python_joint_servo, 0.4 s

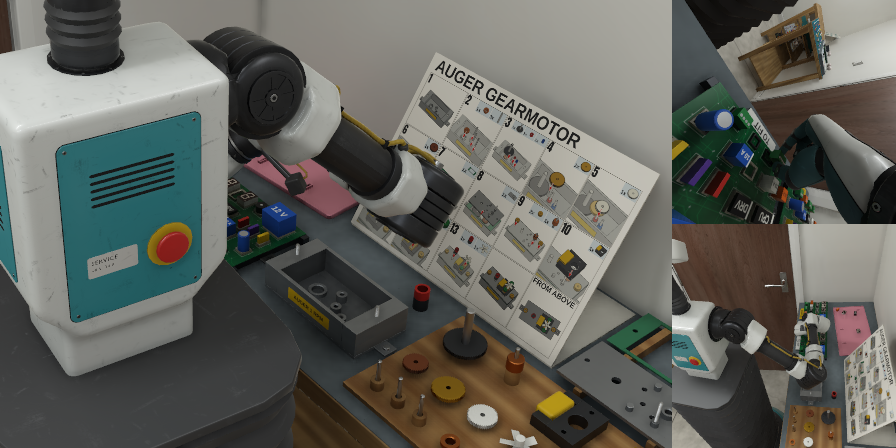R joints -9 48 110 85 -63 -101, 397 -308 46, 53 7 -85, -12 99 1, 4, tips 16 33 124, 16 60 125, 6 44 70, -10 40 62, -22 40 56. Torso joints 447. Base. Camera -879 342 1039, 66 -48 -58, -56 -83 6
arm.servo_j([-0.160, 0.839, 1.912, 1.482, -1.098, -1.770])
arm.gripper.move(0.004)
arm.move_thumb(0.016, 0.033, 0.124)
arm.move_index(0.016, 0.060, 0.125)
arm.move_middle(0.006, 0.044, 0.070)
arm.move_ring(-0.010, 0.040, 0.062)
arm.move_little(-0.022, 0.040, 0.056)
torso.move(0.447)
base.move(0.000, 0.000, 0.000)

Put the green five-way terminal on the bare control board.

arm.servo_j([-0.149, 0.835, 1.882, 1.518, -1.114, -1.835])
arm.gripper.move(0.001)
arm.move_thumb(0.015, 0.035, 0.123)
arm.move_index(0.016, 0.058, 0.125)
arm.move_little(-0.021, 0.040, 0.056)
